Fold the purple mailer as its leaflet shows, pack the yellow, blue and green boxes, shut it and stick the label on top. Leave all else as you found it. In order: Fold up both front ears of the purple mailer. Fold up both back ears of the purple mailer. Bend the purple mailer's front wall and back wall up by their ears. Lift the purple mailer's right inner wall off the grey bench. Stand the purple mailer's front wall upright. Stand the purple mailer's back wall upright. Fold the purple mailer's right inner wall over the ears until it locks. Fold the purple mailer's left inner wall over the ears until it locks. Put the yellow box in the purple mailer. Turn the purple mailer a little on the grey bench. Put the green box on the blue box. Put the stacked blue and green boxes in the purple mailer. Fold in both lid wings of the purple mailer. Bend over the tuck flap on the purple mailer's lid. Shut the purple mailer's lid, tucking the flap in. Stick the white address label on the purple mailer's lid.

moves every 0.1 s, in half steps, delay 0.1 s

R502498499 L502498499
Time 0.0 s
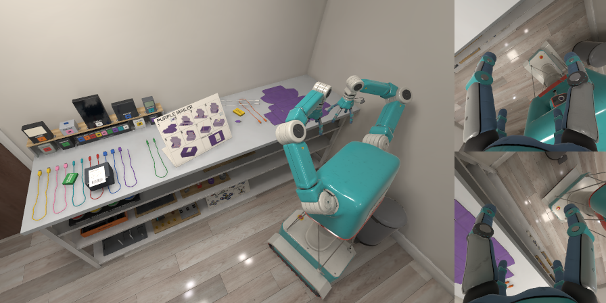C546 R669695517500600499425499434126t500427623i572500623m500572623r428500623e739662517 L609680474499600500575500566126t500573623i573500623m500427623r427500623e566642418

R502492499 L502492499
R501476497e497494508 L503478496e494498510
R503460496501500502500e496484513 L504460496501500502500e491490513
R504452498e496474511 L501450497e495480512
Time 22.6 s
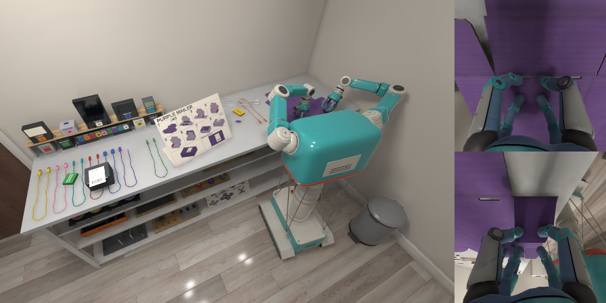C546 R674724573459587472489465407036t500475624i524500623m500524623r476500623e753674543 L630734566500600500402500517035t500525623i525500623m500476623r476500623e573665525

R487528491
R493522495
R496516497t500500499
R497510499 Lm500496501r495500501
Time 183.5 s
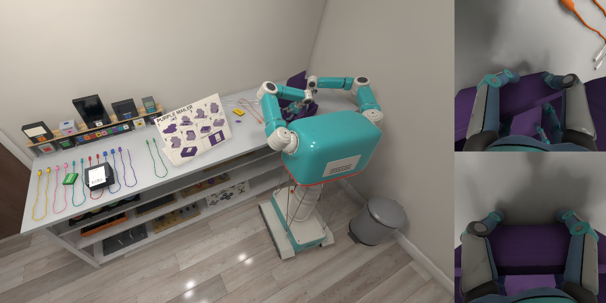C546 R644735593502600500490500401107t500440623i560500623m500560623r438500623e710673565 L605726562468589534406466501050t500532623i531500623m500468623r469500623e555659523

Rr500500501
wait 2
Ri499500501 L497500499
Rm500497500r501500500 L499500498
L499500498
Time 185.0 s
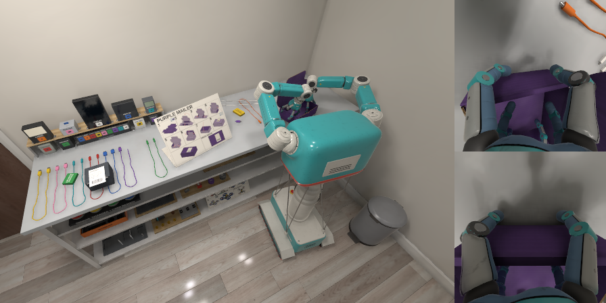C546 R644731593505600503492504400106t500440623i560500624m500558624r440500624e709670565 L606719558478595523403477502087t500551623i550500623m500450624r450500623e550657522

R512410501500500500500r499500500 L459468442480452474500i502500500
R529414503494500505500 L444476439483444475500
R547424505488500513500 L432480445488438481500
R564432506486500516500 L415482460492436488500e412490446
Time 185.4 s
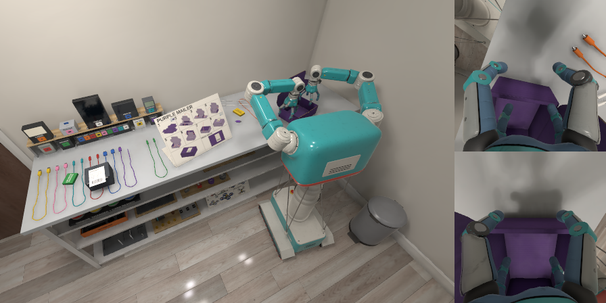C546 R647713593504600503492503400107t500440623i560500624m500560624r439500623e712662563 L597711546494600505404496472094t500554623i554500623m500446623r446500623e534655516

R563444504486500516500 L401484476497434495500
R547462503488500513500 L392488485499432498500
R528478502493500508500 L388492496498432501500
L391494515499434503500
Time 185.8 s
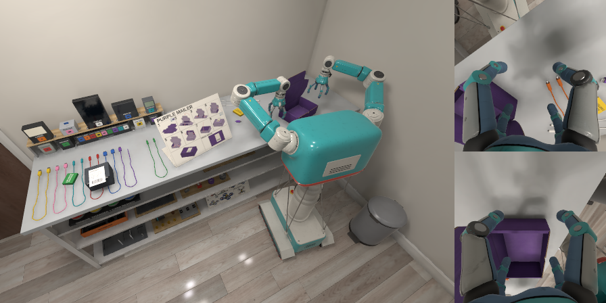C546 R659701594492599493493492401107t500440623i560500624m500560624r439500624e724659559 L576708540500600500430500428094t500554623i554500623m500446623r446500623e515653502

L397496532501434502500
L403498547501432502500e477502471
R502498499 L407502556501432502500e489504488
R502498499 L409502559501434502500e496504497
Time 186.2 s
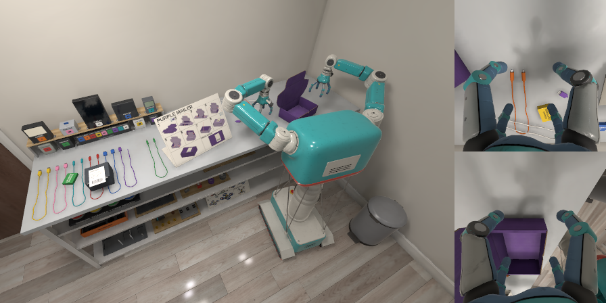C546 R660700594491599492493491401107t500440623i560500624m500560624r439500624e725659559 L553707547499600500475500403094t500554623i554500623m500446623r446500623e506654492

L411508563501434502500
L419514566501432502500
L428522570501432502500
L434524574504434503500
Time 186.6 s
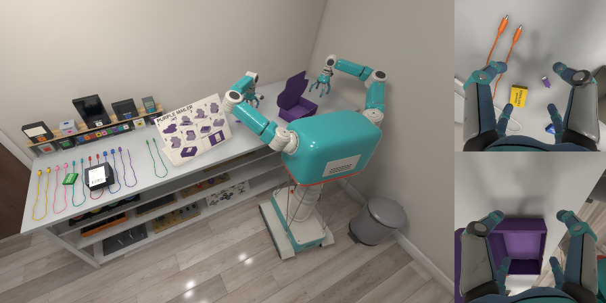C546 R660700594491599492493491401107t500440623i560500624m500560624r439500624e725659559 L533710561500600499527499404094t500554623i554500623m500446623r446500623e506656494

L441524566504440503500
L455518552501452502500
L471512535501468502500
L488504515
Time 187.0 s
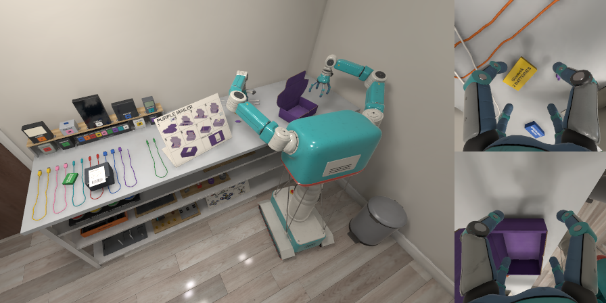C546 R660700594491599492493491401107t500440623i560500624m500560624r439500624e725659559 L520715576499600500566500425094t500554623i554500623m500446623r446500623e513662504

hold
L501496497502500499500
hold
L501496497500500500500
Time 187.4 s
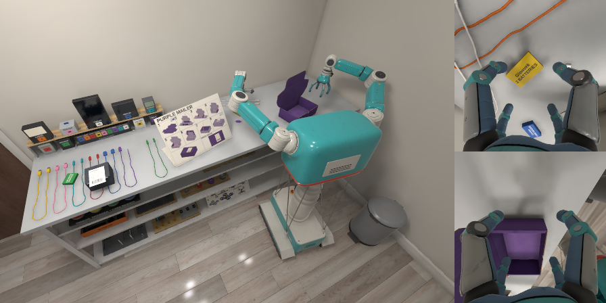C546 R660700594491599492493491401107t500440623i560500624m500560624r439500624e725659559 L519716578499600500571501429094t500554623i554500623m500446623r446500623e514663505

L502498499
L502514504
L505534509
L505554513e513524513
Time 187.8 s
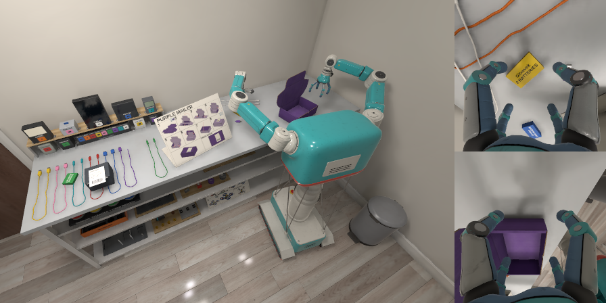C546 R660700594491599492493491401107t500440623i560500624m500560624r439500624e725659559 L519717578499600500571501429094t500554623i554500623m500446623r446500623e514664506

L505564513
L505558509
L502544504
L500526500
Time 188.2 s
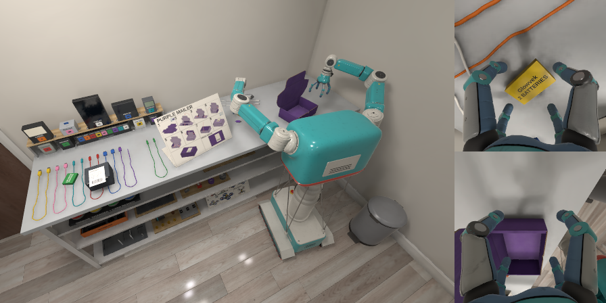C546 R660700594491599492493491401107t500440623i560500624m500560624r439500624e725659559 L520730581499600500571500429094t500554623i554500623m500446623r446500623e517670509

L499512498
hold
L501502497
hold
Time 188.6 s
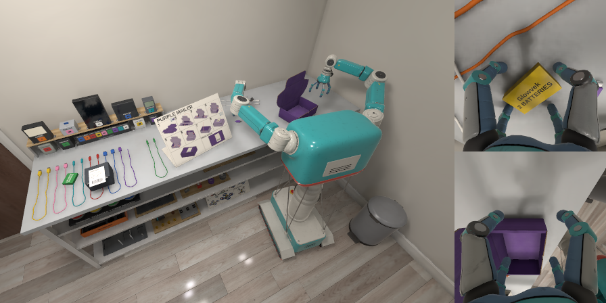C546 R660700594491599492493491401107t500440623i560500624m500560624r439500624e725659559 L520734582499600501571501429094t500554623i554500623m500446623r446500623e517673509

hold
L501498497t500494500i494500500m500505500r506500500
L501494497
hold
L499494498i494500500m500505500r506500500
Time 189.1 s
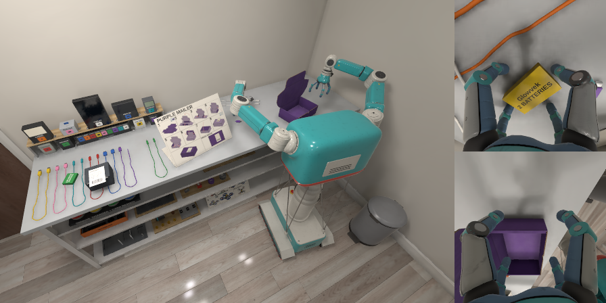C546 R660700594491599492493491401107t500440623i560500624m500560624r439500624e725659559 L520734582499600500571501429086t500549623i550500623m500449623r450500623e517673509

Li494500500m500505500r505500500
Lm500505500r505500500
Lt500498500i495500500m500505500r505500500
Lt500497500i495500500m500505500r505500500
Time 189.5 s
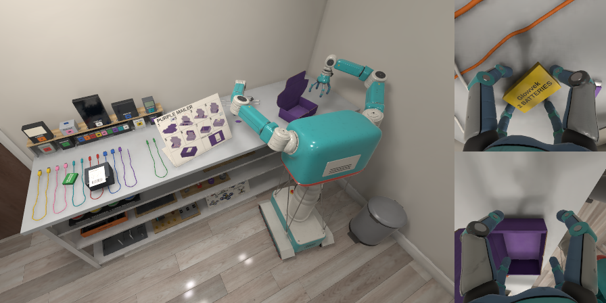C546 R660700594491599492493491401107t500440623i560500624m500560624r439500624e725659559 L520734582499600500571501429080t500548623i544500623m500454623r456500623e517672509

Lt500495500i495500500m500505500r505500500
Lt500501500i495500500m500500499r505500500
Lt500501500i495500500m500499500r505500500
Li495500500r505500500
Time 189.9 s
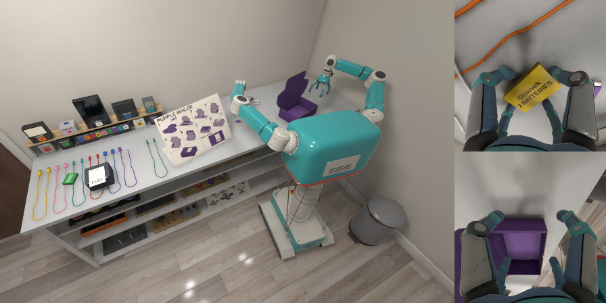C546 R660700594491599492493491401107t500440623i560500624m500560624r439500624e725659559 L520734582499600500571501429078t500547623i539500623m500455623r461500623e517672509

Li495500500r505500500
Li496500500r505500500
Li496500500r505500500
Li496500500r505500500
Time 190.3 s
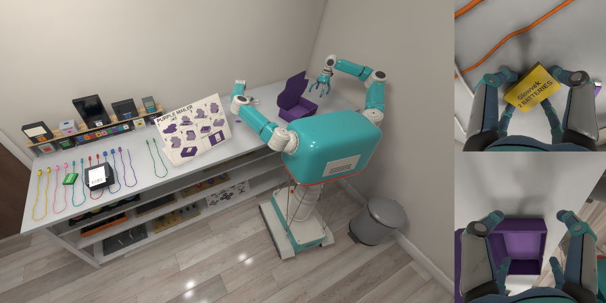C546 R660700594491599492493491401107t500440623i560500624m500560624r439500624e725659559 L520734582499600500571501429080t500548623i534500623m500455623r466500623e517672509

Li496500500r505500500
Li496500500r505500500
L501494497i496500500r500500501
L503494496t500496500i496500499m500505500r504500499
Lt500491499i490500497m500512499r511500496
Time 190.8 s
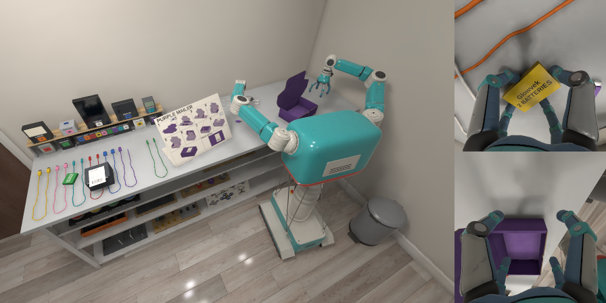C546 R660700594491599492493491401107t500440623i560500624m500560624r439500624e725659559 L520733581499600500571501429080t500548623i531500623m500454623r470500624e517672509

Lt500487498i484500494m500519497r518500493
Li484500494
Li484500494
L499488498
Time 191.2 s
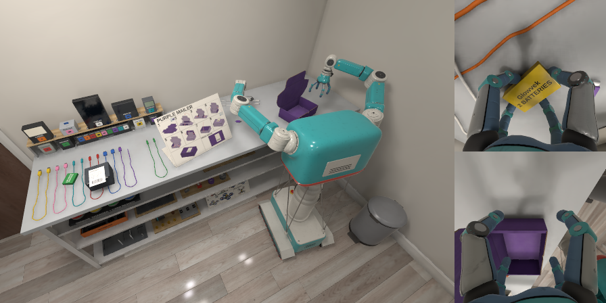C546 R660700594491599492493491401107t500440623i560500624m500560624r439500624e725659559 L520733581499600500571501429074t500545623i529500622m500457623r471500623e516672509

L499472498
L502452499501496502500
L502432499500492504500
L501416502498484510500
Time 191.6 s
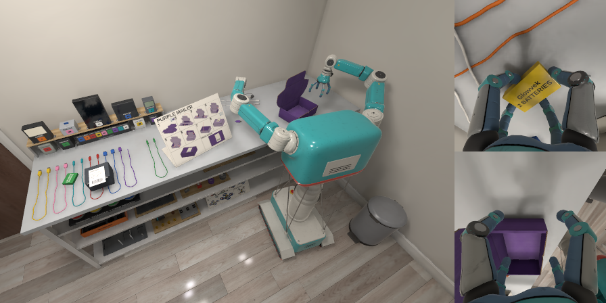C546 R660700594491599492493491401107t500440623i560500624m500560624r439500624e725659559 L520726581498600500572501431074t500545623i529500622m500457623r471500623e517670509

L500406504495470516500
L501404506494460523500e556454526
L500402504493456526500e570458532
L500410504494460523500e580470534
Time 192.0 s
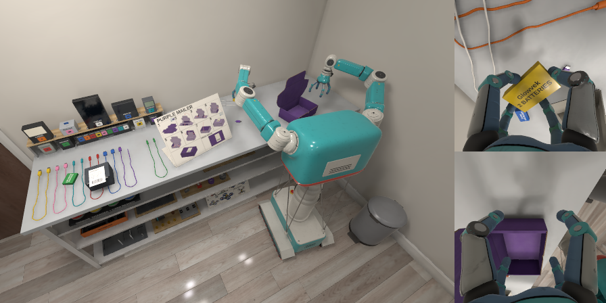C546 R660700594491599492493491401107t500440623i560500624m500560624r439500624e725659559 L519706582485599495586510450074t500545623i529500622m500457623r471500623e524660512

L499434503496470518500
L501460502498484510500
L502484499500494504500
L501494497
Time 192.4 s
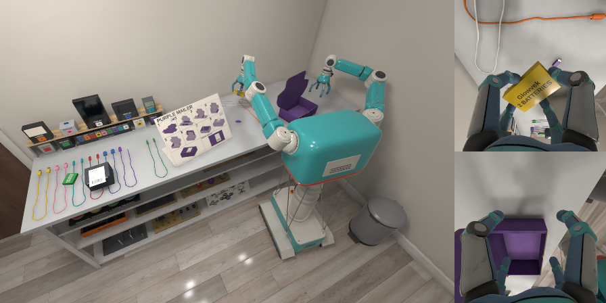C546 R660700594491599492493491401107t500440623i560500624m500560624r439500624e725659559 L519694583477597488593518467074t500545623i529500622m500457623r471500623e539656518

hold
hold
L512500487500510496500
L522504473501522493500
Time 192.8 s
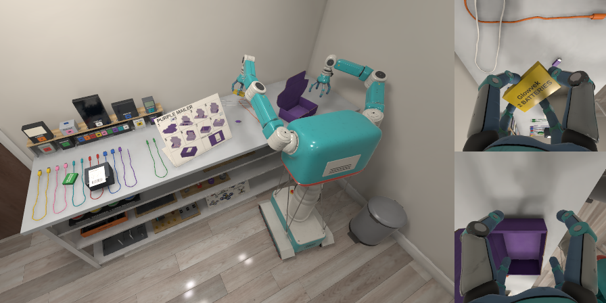C546 R660700594491599492493491401107t500440623i560500624m500560624r439500624e725659559 L520694583477597488592518466074t500545623i529500622m500457623r471500623e538656518

L530504458502530490500
L543506447500538487500
L552510440500546482500
L558512433499554480500
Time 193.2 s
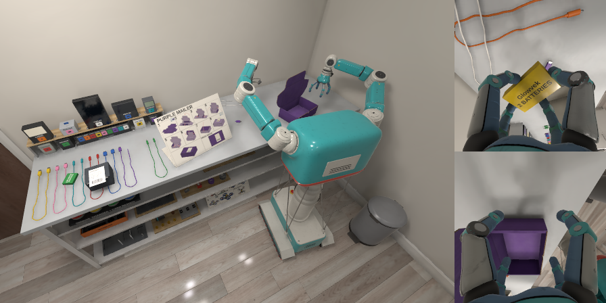C546 R660700594491599492493491401107t500440623i560500624m500560624r439500624e725659559 L528696573482598494582511444074t500545623i529500622m500457623r471500623e523651507

L563512425501558479500e445494445
L568512425501560479500e455498451
L569514427500562482500e465504462
L573512436498562487500
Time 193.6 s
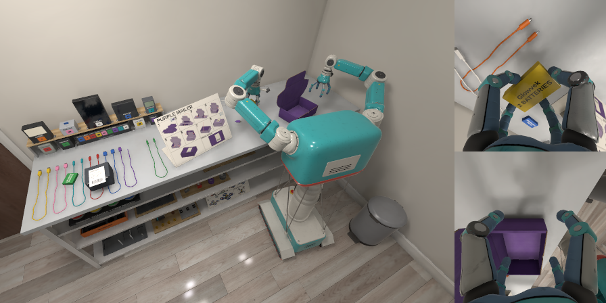C546 R660700594491599492493491401107t500440623i560500624m500560624r439500624e725659559 L542700558495600500550503414074t500545623i529500622m500457623r471500623e510650495

L581510443498562492500
L584508449498562496500
L581510452499562498500
L578508456499564498500
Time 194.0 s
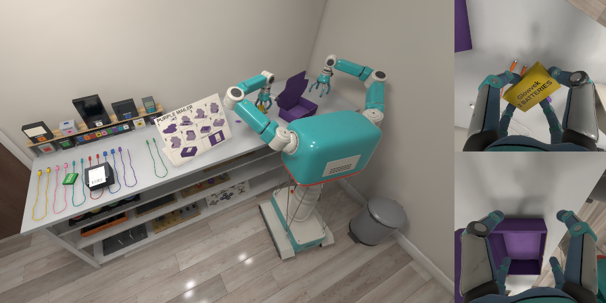C546 R660700594491599492493491401107t500440623i560500624m500560624r439500624e725659559 L559703546500600500504500400074t500545623i529500622m500457623r471500623e508651493

L573506463499562498500e524498526
L563504479500562500500e528496528
L555504493500562500500
L548504498499562498500t500489499i485500495m501517497r515500495
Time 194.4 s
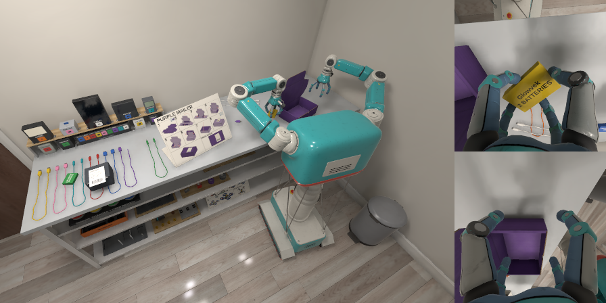C546 R660700594491599492493491401107t500440623i560500624m500560624r439500624e725659559 L575705539500600500457500410074t500545623i529500622m500457623r471500623e513651499

L547502501499564498500
L547502501499564498500
L547502501500564500500
L547502501500562500500
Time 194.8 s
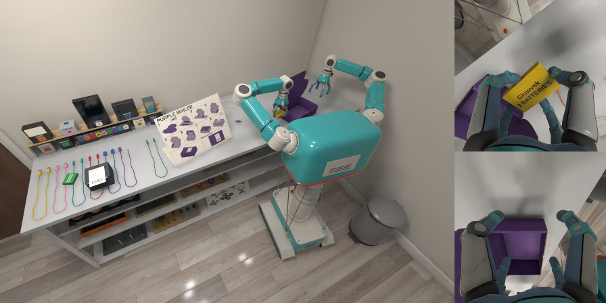C546 R660700594491599492493491401107t500440623i560500624m500560624r439500624e725659559 L585706540500600500419500441074t500545623i529500622m500457623r471500623e519653506

L548502502500562500500e536506527
L550502510500556500500
L557502525500546500500
L566506550501530497500
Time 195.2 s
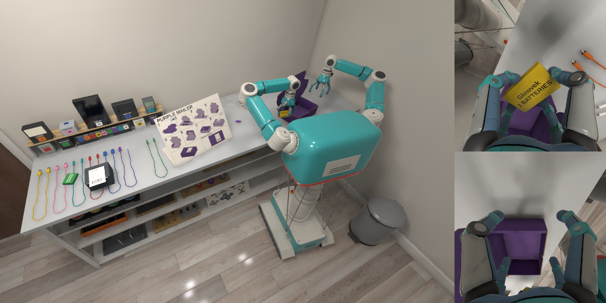C546 R660700594491599492493491401107t500440623i560500624m500560624r439500624e725659559 L596707542499600500402499481074t500545623i529500622m500457623r471500623e528655513

L571510574501512497500m501517496
L573514582500502500500m501517496
L572518580m501517496
L559534569m501517497e587522521
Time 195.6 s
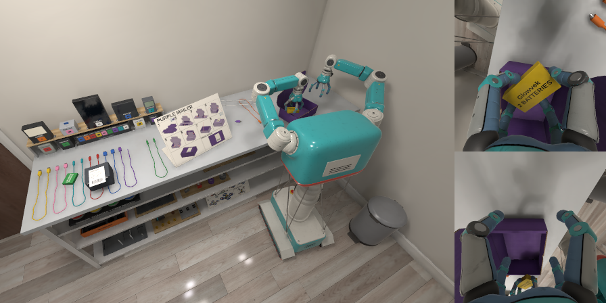C546 R660700594491599492493491401107t500440623i560500624m500560624r439500624e725659559 L612710558500600499400500491074t500545623i529500622m500457623r471500623e546660521

L546552555m501516497
L532564542m501516497
L527568531m501517497
L517558520m501517497
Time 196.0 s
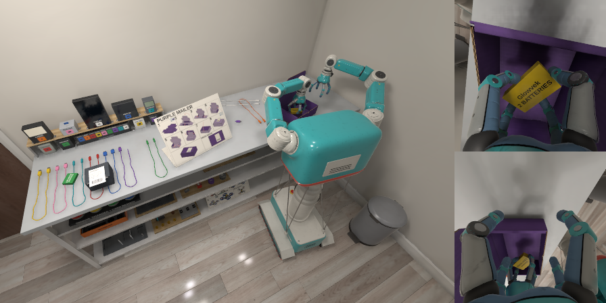C546 R660700594491599492493491401107t500440623i560500624m500560624r439500624e725659559 L622723569500600499400500490074t500545623i529500622m500457623r471500623e563667525

L508546507m501517497
L503528501m501516497
L502514499m501516497
L502504499m501517497
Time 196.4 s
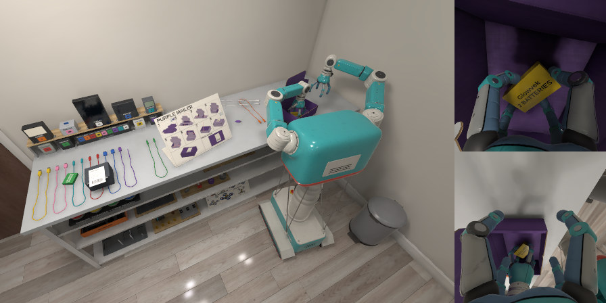C546 R660700594491599492493491401107t500440623i560500624m500560624r439500624e725659559 L623732572500600500400500490074t500545623i529500622m500457623r471500623e567674526

Lm502517497
Lm502517497
Lm502516497
L499498498500502500500t500491499i489500497m501513498r511500497
Lt500497500i496500499m500504500r504500499
Lt500501500i501500500m500499500r499500500
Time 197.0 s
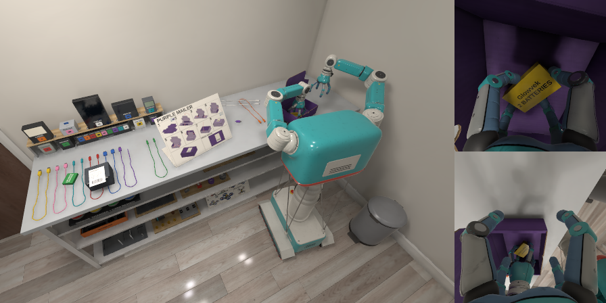C546 R660700594491599492493491401107t500440623i560500624m500560624r439500624e725659559 L623733572500600500400500491074t500545623i529500622m500457623r471500623e567674526

Lt500502500i502500500m500498500r498500500
Lt500503500i503500500m500497500r497500500
Lt500504500i504500500m500496500r496500500
Lt500512500i520500500m500489500r480500500
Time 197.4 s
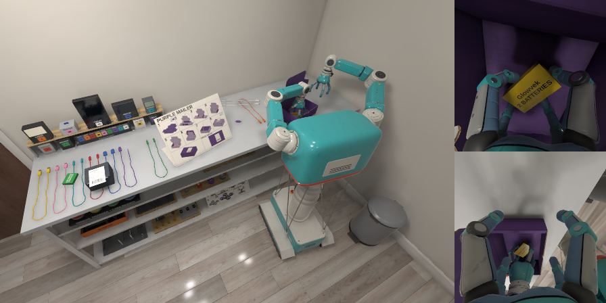C546 R660700594491599492493491401107t500440623i560500624m500560624r439500624e725659559 L623733572500600500400500491079t500547623i532500623m500455623r469500623e567674526

Lt500509500i520500500m500491500r479500500
Lt500504500i517500500m500495500
Lt500498500
Lt500497500i504500500
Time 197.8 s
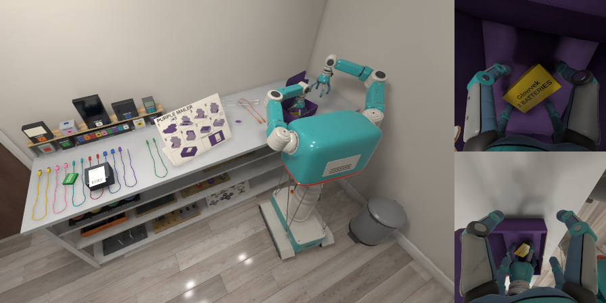C546 R660700594491599492493491401107t500440623i560500624m500560624r439500624e725659559 L623733572500600500400500491097t500557623i550500623m500446623r450500623e567675526

hold
hold
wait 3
Rt500505500i497500500m500496500r504500500 L501476497
L500452496
